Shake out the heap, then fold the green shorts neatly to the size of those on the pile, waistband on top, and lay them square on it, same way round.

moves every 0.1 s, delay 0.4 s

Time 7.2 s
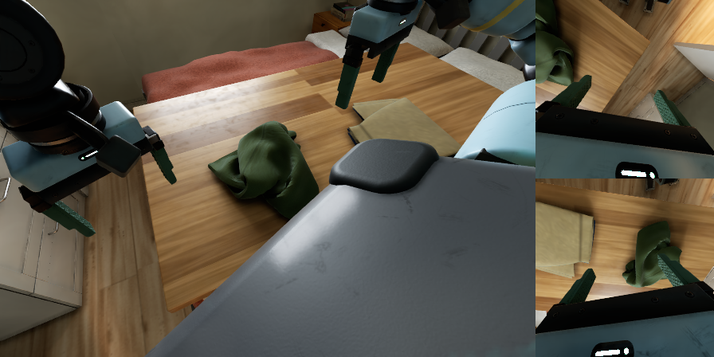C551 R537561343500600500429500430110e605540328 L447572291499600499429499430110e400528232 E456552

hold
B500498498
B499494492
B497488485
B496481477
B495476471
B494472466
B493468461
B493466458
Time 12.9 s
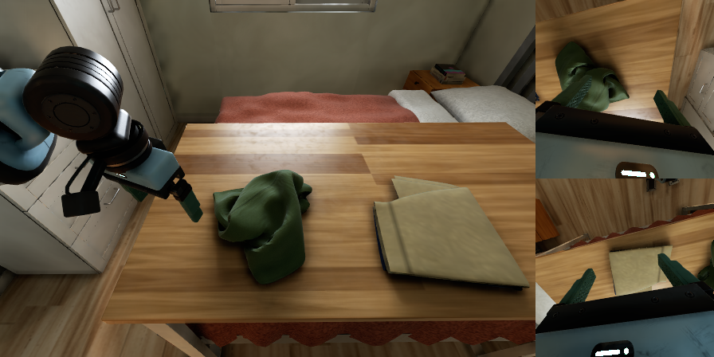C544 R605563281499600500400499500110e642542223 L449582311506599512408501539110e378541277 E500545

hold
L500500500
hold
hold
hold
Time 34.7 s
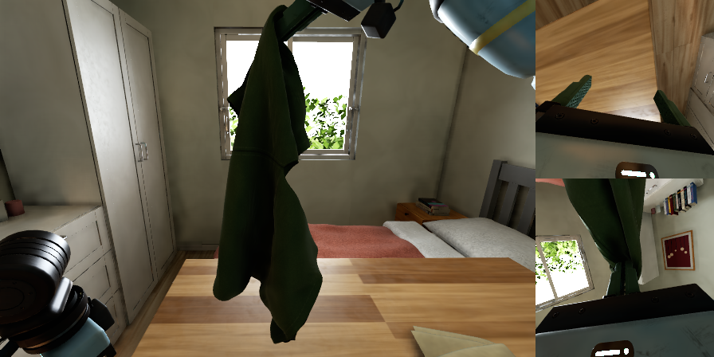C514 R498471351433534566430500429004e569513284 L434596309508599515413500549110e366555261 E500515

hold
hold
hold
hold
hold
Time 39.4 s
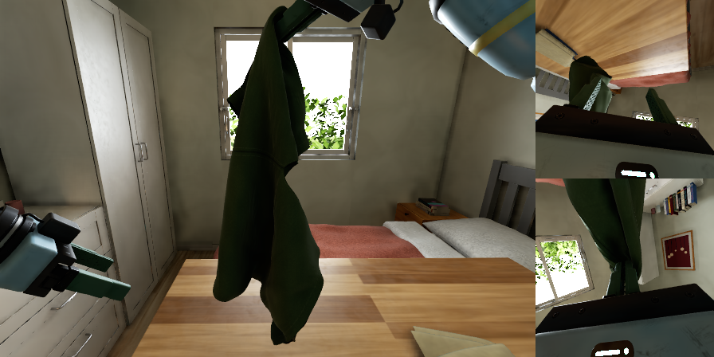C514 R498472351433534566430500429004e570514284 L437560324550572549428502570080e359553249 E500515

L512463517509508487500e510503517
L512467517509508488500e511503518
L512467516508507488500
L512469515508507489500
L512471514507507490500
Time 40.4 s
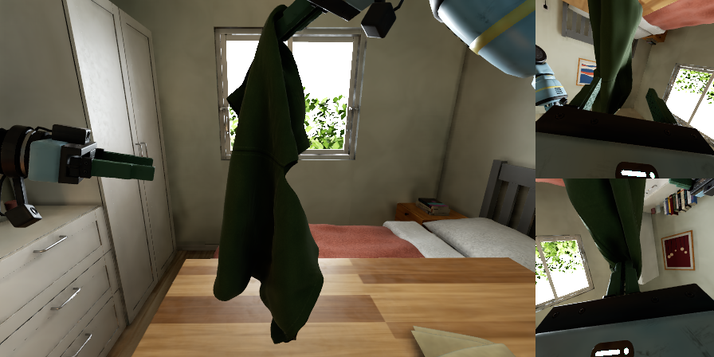C514 R498471351433534566430500429004e569513284 L448521342587523544454501589080e368554264 E500515

hold
hold
hold
hold
hold
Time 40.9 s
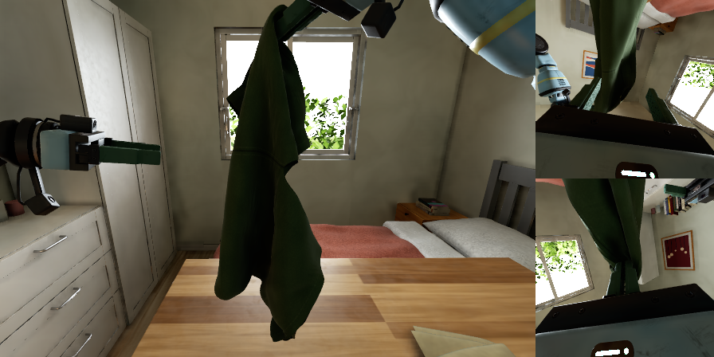C514 R498471351433534566430500429004e569513284 L450517344589517542457500590080e371555267 E500515

hold
hold
hold
hold
hold
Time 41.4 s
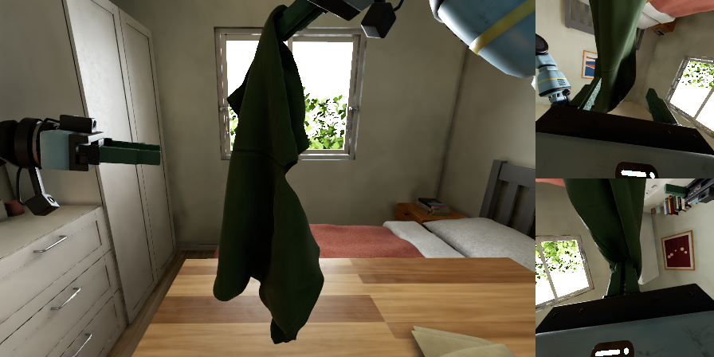C514 R498471351433534566430500429004e569513284 L450518344589517542457500590080e371555267 E500515

hold
hold
hold
hold
hold
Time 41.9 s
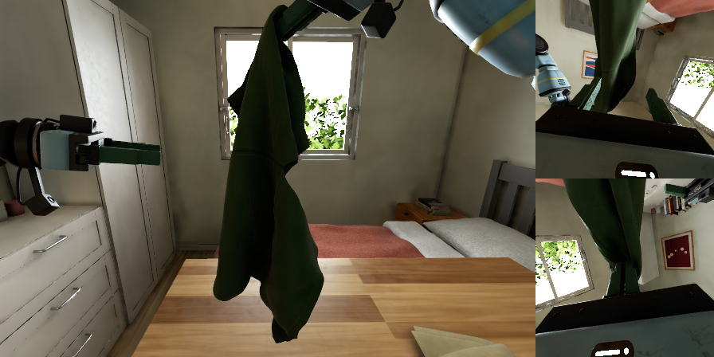C514 R498471351433534566430500429004e569513284 L450518344589517542457500590080e371555267 E500515

hold
hold
L506491504500502500480
L513483509501504499500
L517478513501506499500
L518476514501506499500
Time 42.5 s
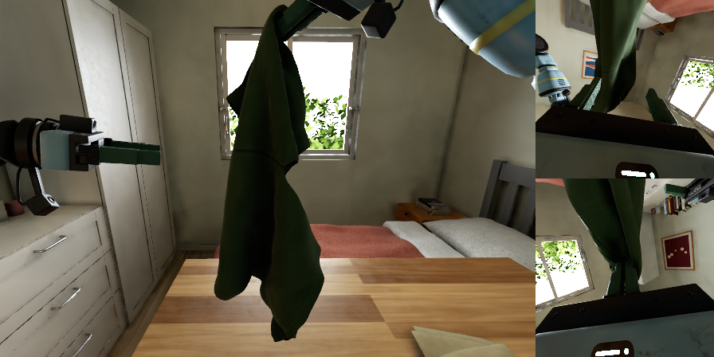C514 R498471351433534566430500429004e569513284 L450518344589517542457500590080e371555267 E500515

L519474515501506498500
L519473515500506498500e532478520
L519473515500507498500e534476518
L518474514501506498500
L517478514501505498500
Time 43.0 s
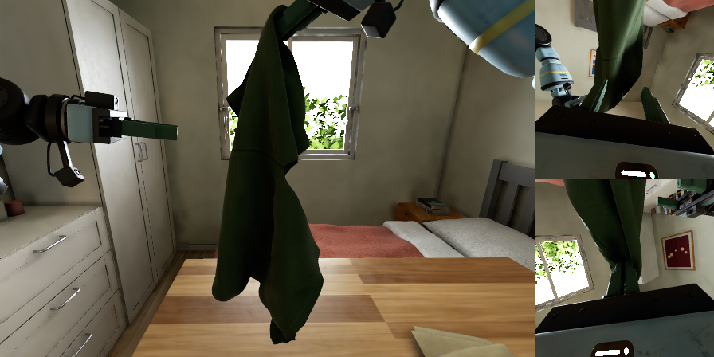C514 R498471351433535566430500429004e569513284 L457508350593515534465500594060e380550276 E500515

L514481511501504499500
L508489506500503499500
hold
hold
hold
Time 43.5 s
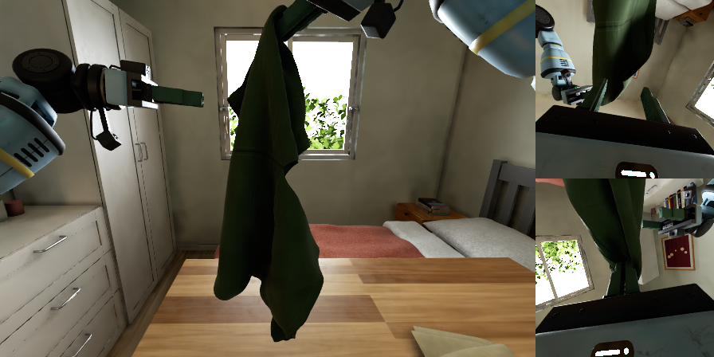C514 R498471351433534566430500429004e569513284 L466494357597511523477500597060e399538286 E500515

L500500500
hold
hold
hold
hold
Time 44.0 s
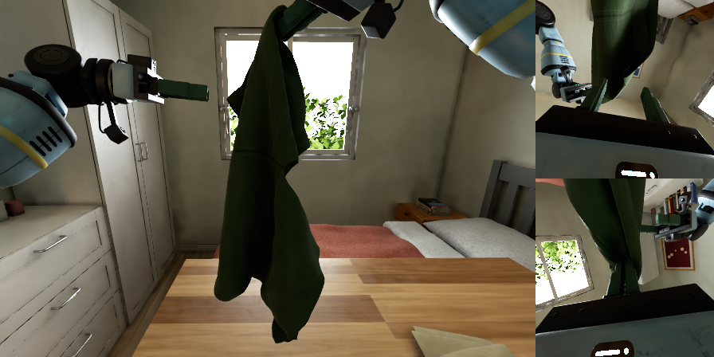C514 R498471351433534566430500429004e569513284 L467493358597511522478500598060e405534287 E500515

hold
hold
hold
hold
hold
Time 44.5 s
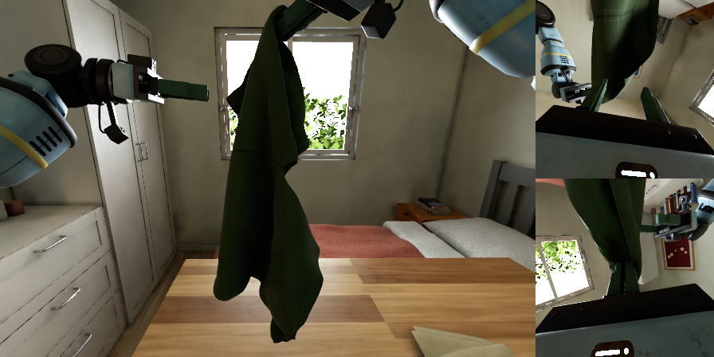C514 R498471351433534566430500429004e569513284 L467493358597511522478500598060e405534287 E500515

hold
hold
hold
hold
L511501503
L522503505
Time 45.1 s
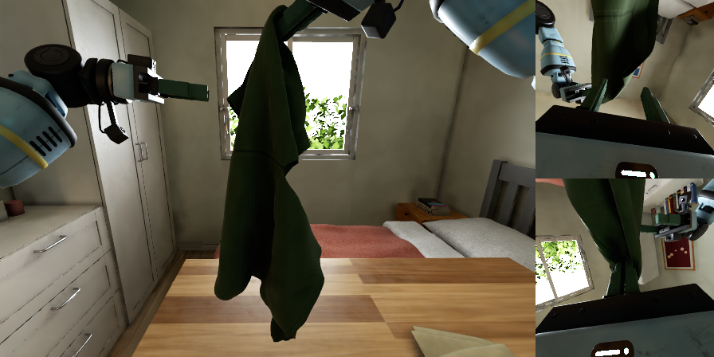C514 R498471351433534566430500429004e569513284 L467493358597511522478500598060e405534287 E500515

L529504506
L527503507500499500500
L526503506
L524503505
L516502503
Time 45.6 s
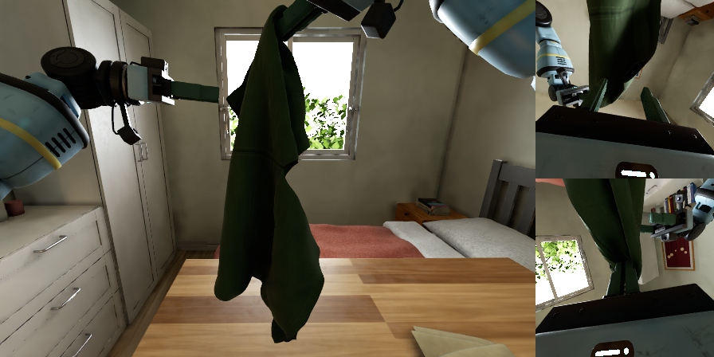C514 R498471351433535566430500429004e569513284 L473493360597511522478500598060e407534288 E500515

hold
hold
hold
hold
hold
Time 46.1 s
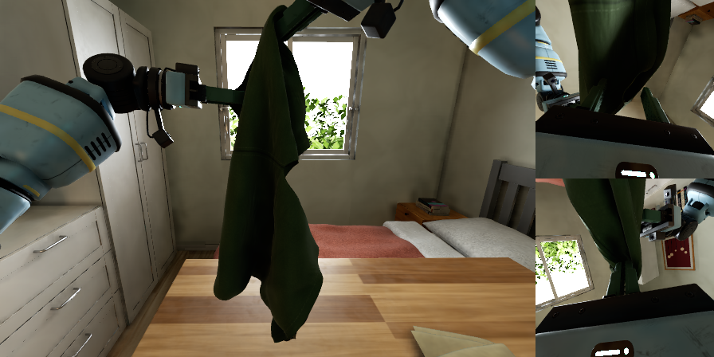C514 R498471351433534566430500429004e569513284 L485495363597511522478500597060e415534290 E500515

hold
L500500500
hold
L500500500501500500460
L500500500501500500460
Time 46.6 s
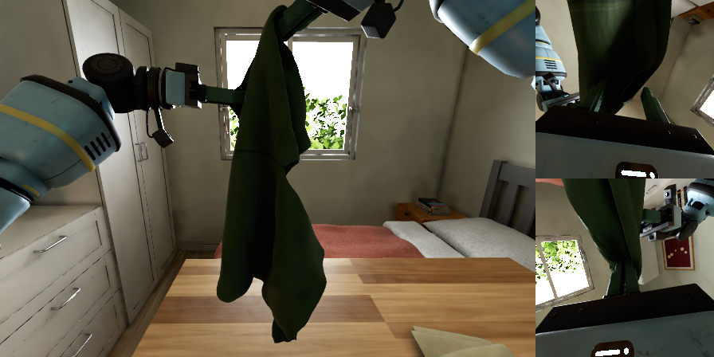C514 R498471351433534566430500429004e569513284 L485495363597511522477500597060e415534290 E500515

L500500500500500500460
L500500500500500500460
L500500500500500500473
hold
hold
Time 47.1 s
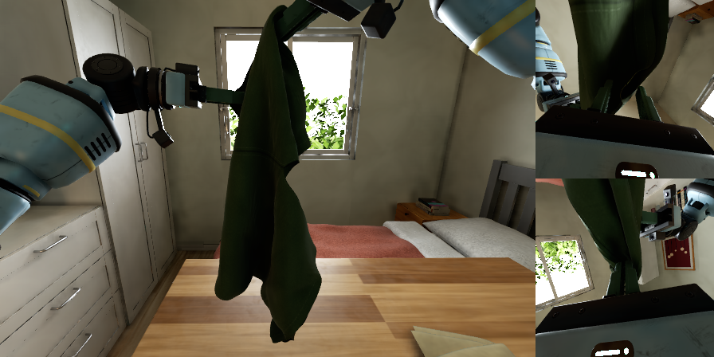C514 R498471351433534566430500429004e569513284 L485495363597510522477499597035e415534290 E500515

hold
hold
hold
hold
hold
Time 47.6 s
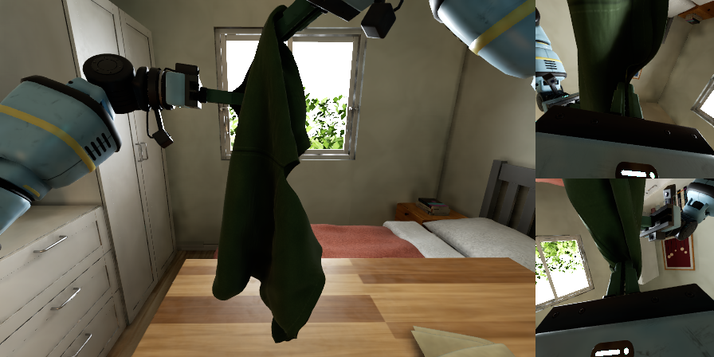C514 R498471351433534566430500429004e569513284 L485495363597510522477500597003e416534290 E500515

hold
hold
hold
hold
hold
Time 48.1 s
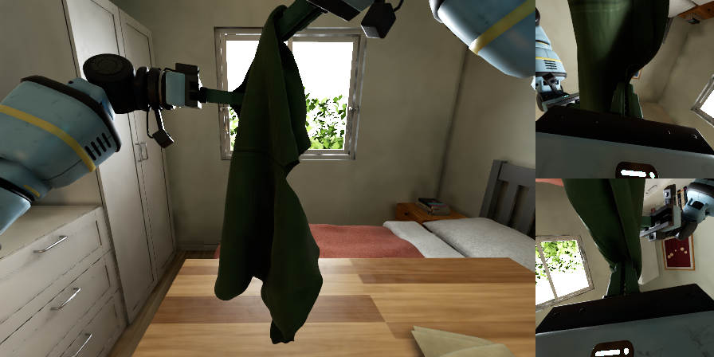C514 R498471351433534566430500429004e569513284 L485495363597510522478500597003e416534290 E500515

hold
hold
hold
hold
hold
hold
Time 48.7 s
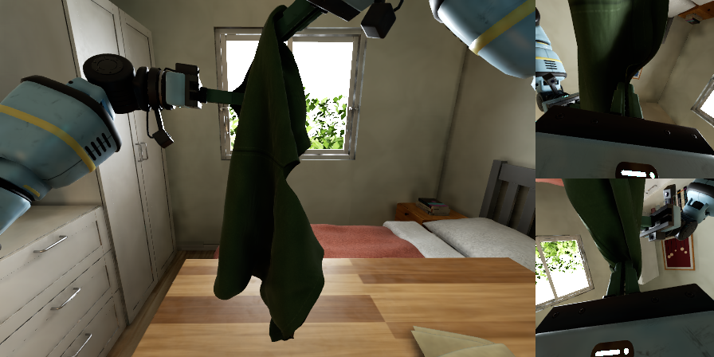C514 R498471351433534566430500429004e569513284 L485495363597510522478500597003e416534290 E500515

hold
hold
hold
hold
hold
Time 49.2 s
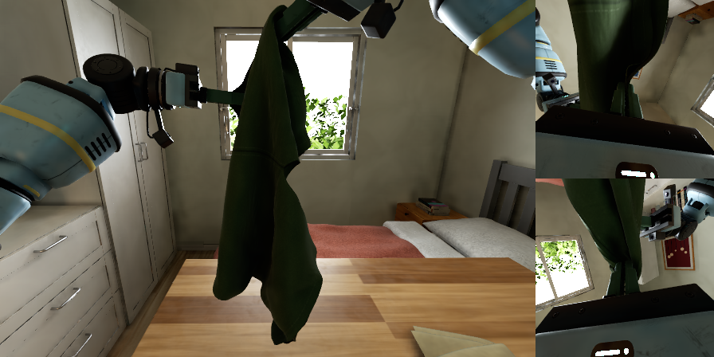C514 R498471351433534566430500429004e569513284 L485495363597510522478500597003e416534290 E500515

hold
hold
hold
hold
hold
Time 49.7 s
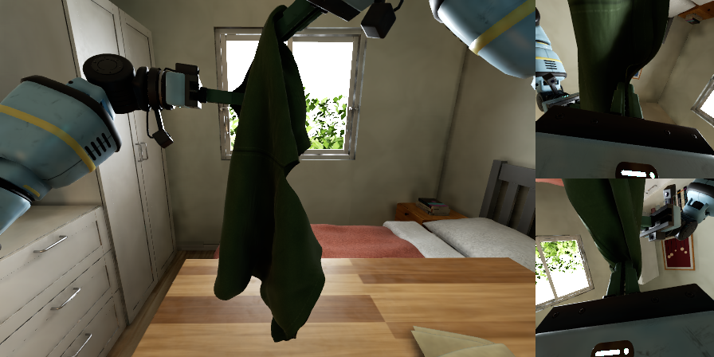C514 R498471351433534566430500429004e569513284 L485495363597510522477500597003e416534290 E500515

hold
hold
hold
hold
hold
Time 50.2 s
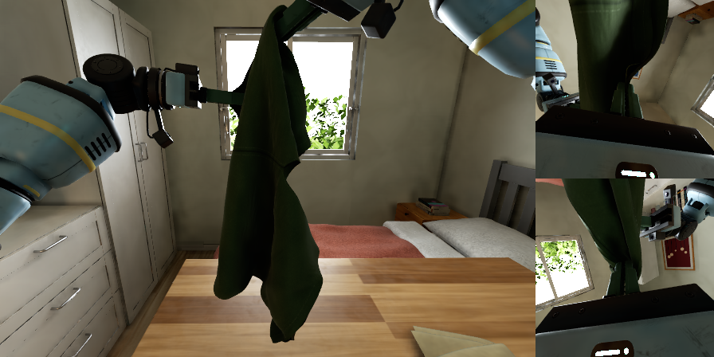C514 R498471351433534566430500429004e569513284 L485495363597510522477500597003e416534290 E500515

hold
hold
hold
hold
hold
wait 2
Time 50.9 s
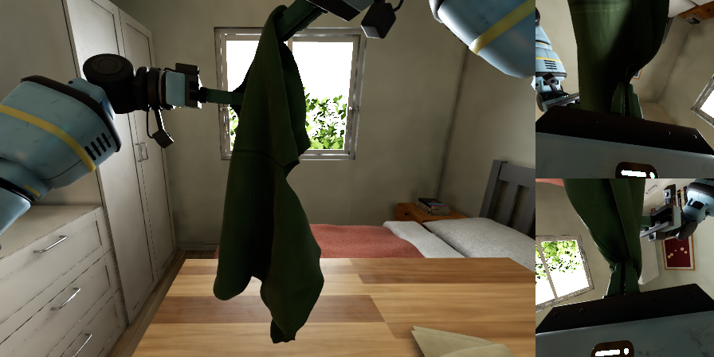C514 R498471351433534566430500429004e569513284 L485495363597510522477500597003e416534290 E500515

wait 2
R500500500501500500540
R500500500501500500540
R500500500500500500540
R500500500500500500540
R500500500500500500530
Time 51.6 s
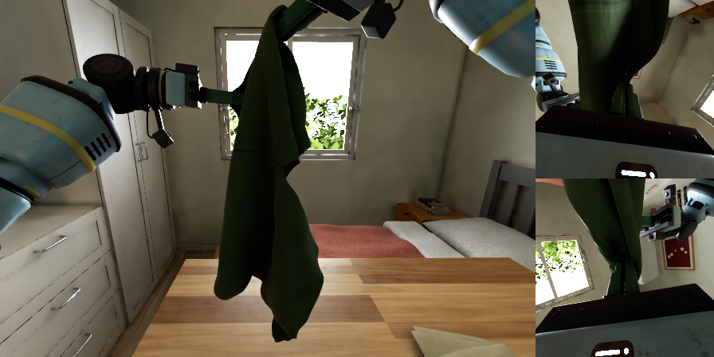C514 R498471351433534566430500429004e569513284 L485495363597510522478500597003e416534290 E500515

hold
hold
hold
hold
hold
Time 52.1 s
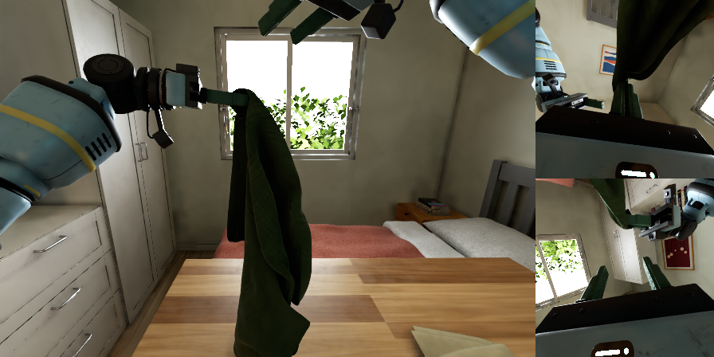C514 R498471351433534566430501428069e570514284 L485495363597511522477500597003e416534290 E500515

R506497495 L500498499498500499500
R518492486 L499497498493499498500
R528488480 L499496497490499498500e496493498
R530488478 L499495497489499498500e497493497
R527490480499500501500 L498495498488499497500
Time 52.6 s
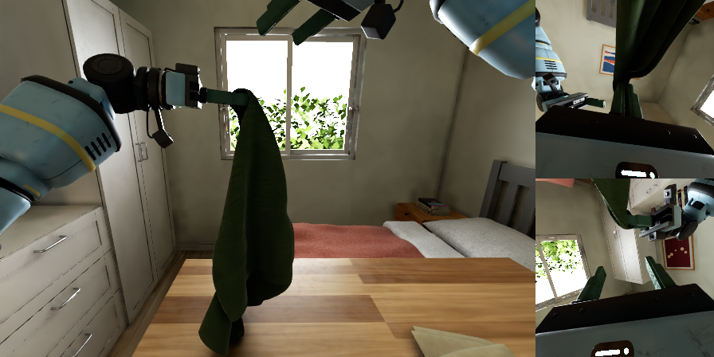C514 R498471351433534566430500429070e570514284 L485495363597511522477500597003e416534290 E500515

R524493484498500501500 L498496498488499497500
R521497488496501503500 L498495497488499497500
R518501489493501507500 L498495497487499497500
R517506491490501509500 L498495497486498497500
R517509493488501510500 L498494496486498497500
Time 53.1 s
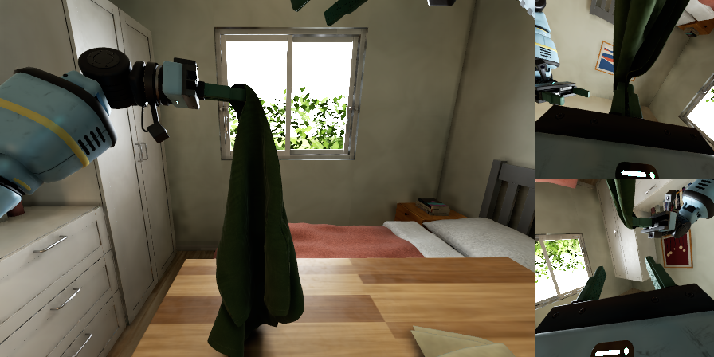C514 R511466342433534566430500429070e579513281 L484493362597511522476517596003e414532289 E500515

R517511493488502511500e519512499 L498495496486499497500
R516514492488502511500 L498495497486499497500
R517517492487501511500 L498494496486499497500
R516519493487501511500 L498494496485498497500
R516522494487502511500 L498494496484498496500
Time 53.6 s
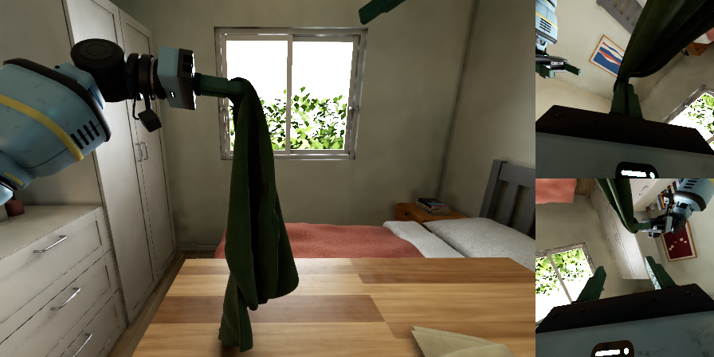C514 R521467337430535562430481431070e587516281 L483491360597512522475541588003e413530288 E500515

R515524494487502512500 L498494495484498496500
R514526494487501512500 L498493495485498497500
R513527495487501512500 L498493495485498497500
R513528495486502512500 L498493494484498497500e495493496
R512529495486502512500 L497493494483498497500e494492494
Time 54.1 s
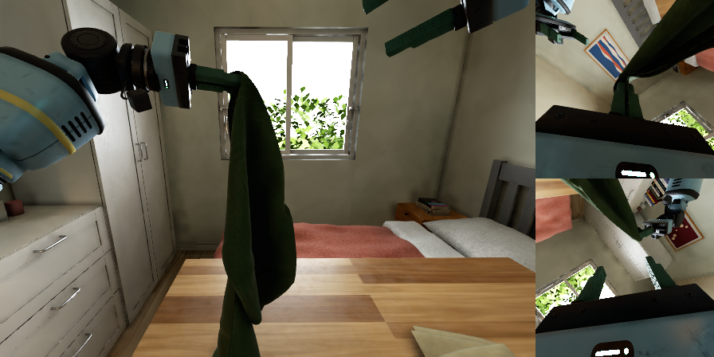C514 R530477333425534557434452442070e598527281 L482488358597512522475565572003e413528287 E500515

R510528495486501513500 L497492493483498496500
R509529496486501513500 L498493494483498496500
R508528497486502512500e517526488 L498492493483498497500
R506527497486502512500e516525487 L498492493483498497500
R504525497486502513500e514524487 L498492492483497497500
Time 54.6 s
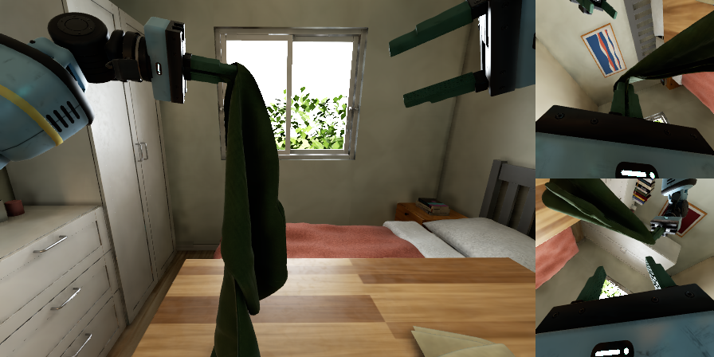C514 R538491330420530551446426460070e609542279 L481485355597513522477584549003e410525286 E500515

R503525498485502513500 L498494493483497497500
R501521498485502512500 L498491492483498497500
R500520498483502510500 L498492492482498497500
R500519497483502508500 L498492492482498496500
R500519497483502508500 L498493493483497496500
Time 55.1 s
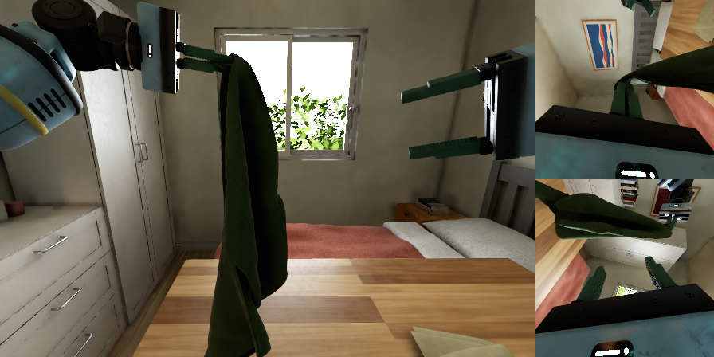C514 R541507329415524547466407484070e618558273 L479482352596515522481596519003e408523284 E500515

R500519498483502508500 L498494493483497497500
R500518499483503508500 L498494493483498497500
R499518498483503508500 L498495493483498497500
R500519498483502508500 L498495494483497497500
R500517498483502508500 L498495494484497497500
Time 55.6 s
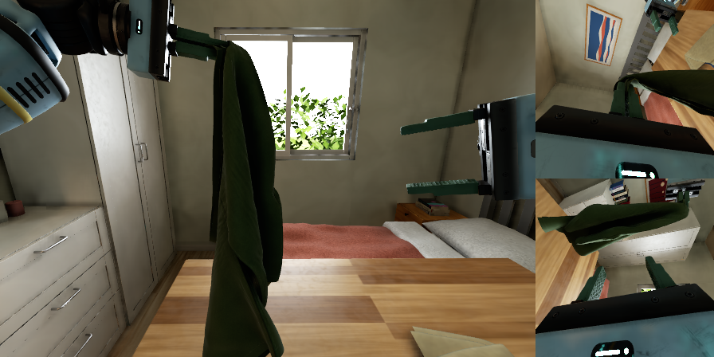C514 R542518327413522543483403515070e622566268 L479478348596516522487598487003e406520282 E500515

R500516498483502508500 L499496494484497497500
R500516498484502507500 L498496494484497497500
R500516499484503507500 L498496494484497497500
R499515498484502507500 L498496494484497497500
R500515498484502507500e506503491 L499497494484497498500e500499498
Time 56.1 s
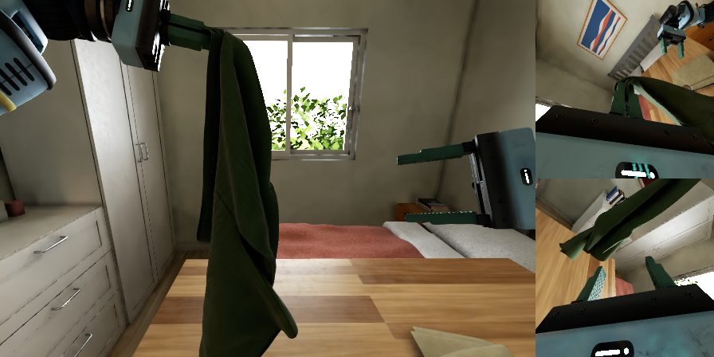C514 R542527326411522540498411546070e625570264 L478475345596518522493590457003e405518280 E500515

R500514499485502507500 L499497494485497498500e501501500
R500514499485502507500 L499497494485497498500e500501500
R500513499486502507500 L499496495486497497500
R500512499486503507500 L498497495486497497500
R500513499486502507500 L498498495486497498500
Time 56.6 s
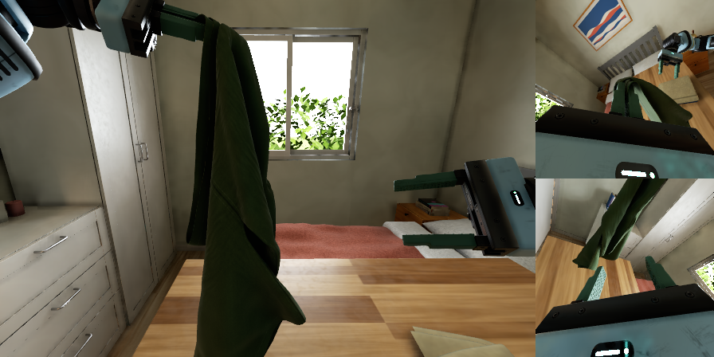C514 R542536325410523537511430571070e627573259 L477473341596520522501573432003e404516278 E500515

R500512499486502506500 L499497495486497498500
R500511500487502506500 L499497495487497498500
R499510499488502506500 L499498495487498498500
R499510499488502506500 L499498496488498498500e501501500
R500509499488502506500 L499499496488497498500
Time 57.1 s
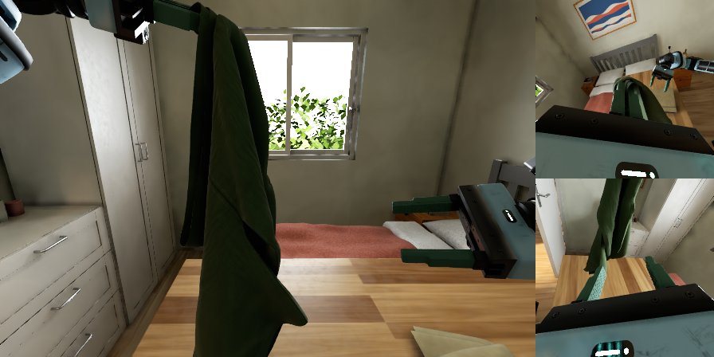C514 R541542325408521535522454586070e629575255 L476472339595522522508553415003e403516278 E500515

R501509500488501505500 L499499496488497498500
R500508500489501505500 L499498496489498498500
R500506500491501504500 L499498497492498498500
R500503500496501502500
hold
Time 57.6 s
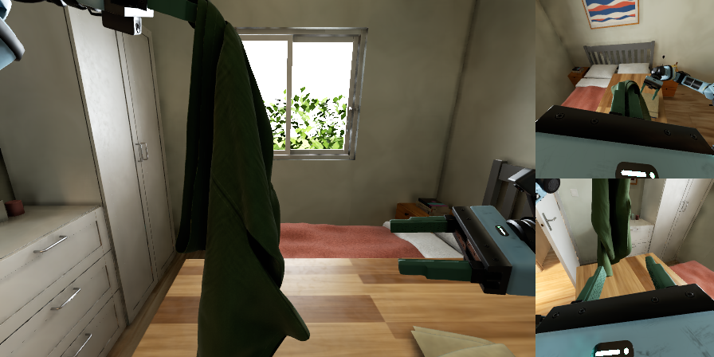C514 R541548324408519533529478593070e631576252 L476471336595524522514531406003e402515277 E500515

hold
L500499500
hold
hold
hold
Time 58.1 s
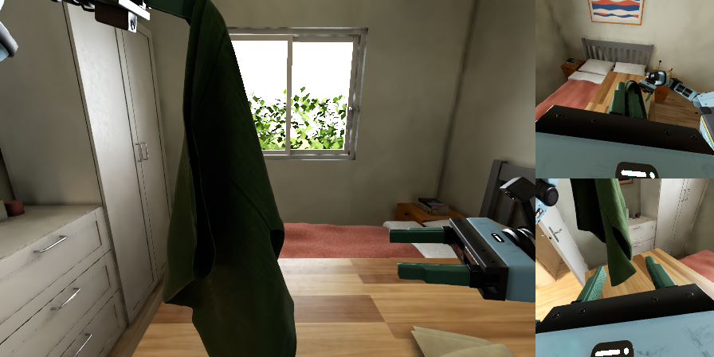C514 R541550324407518532531492595070e631577251 L475471335595524522517520404003e402514276 E500515

hold
hold
hold
hold
hold
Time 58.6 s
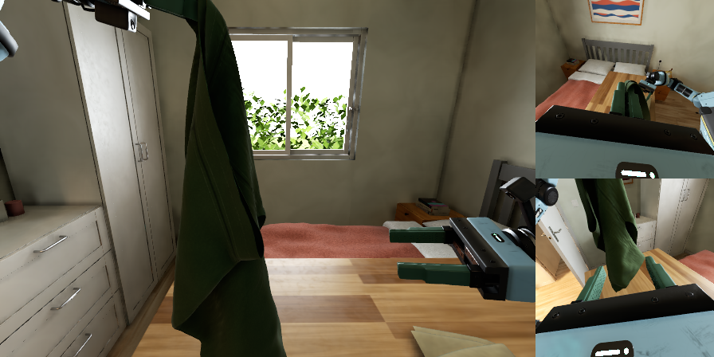C514 R541550324407518532531491595070e631577251 L475471335595524522517520404003e402514276 E500515

hold
hold
hold
hold
hold
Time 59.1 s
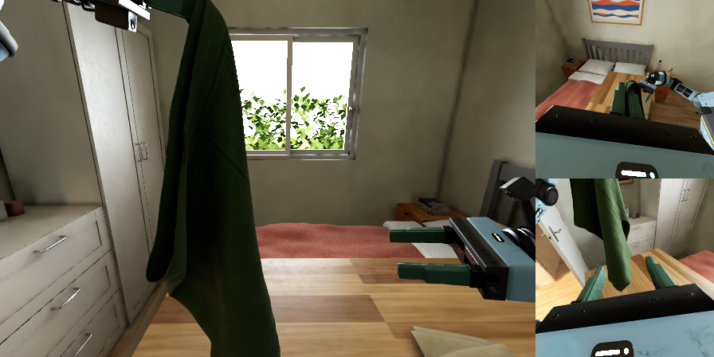C514 R541550324407518532531491595070e631577251 L475471335595524522517520404003e402514276 E500515

hold
hold
hold
hold
hold
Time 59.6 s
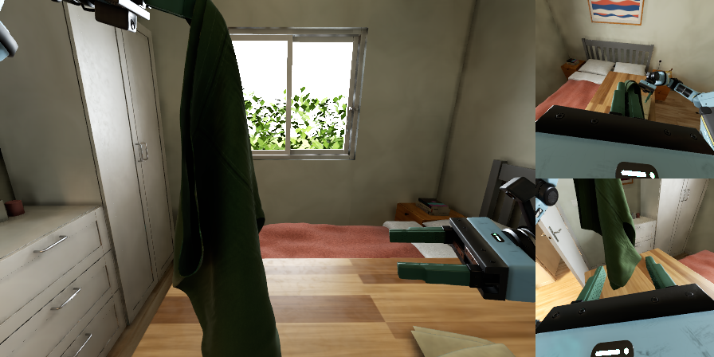C514 R541550324407518532531491595070e631577251 L475471335595524522517520404003e402514276 E500515

hold
hold
hold
hold
hold
